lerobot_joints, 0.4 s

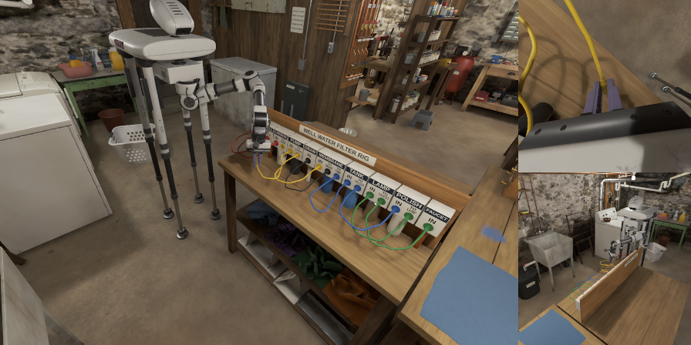R joints -57 108 100 100 71 69 -2, 769 41 965, 9 -11 -99, -61 -79 4, 11. Torso joints 668. Base. Camera 1478 -625 1625, -58 56 -59, 67 74 4
{"j1.pos": -56.7, "j2.pos": 108.4, "j3.pos": 100.2, "j4.pos": 100.4, "j5.pos": 71.4, "j6.pos": 69.3, "j7.pos": -2.0, "grip.pos": 10, "t1.pos": 667.8, "forward.pos": 0.0, "left.pos": 0.0, "turn_left.pos": 0.0}

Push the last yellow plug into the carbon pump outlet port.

{"j1.pos": -54.6, "j2.pos": 109.4, "j3.pos": 97.6, "j4.pos": 93.8, "j5.pos": 73.1, "j6.pos": 87.5, "j7.pos": 28.7, "grip.pos": 0, "t1.pos": 668.4, "forward.pos": -0.1, "left.pos": 0.0, "turn_left.pos": 0.0}
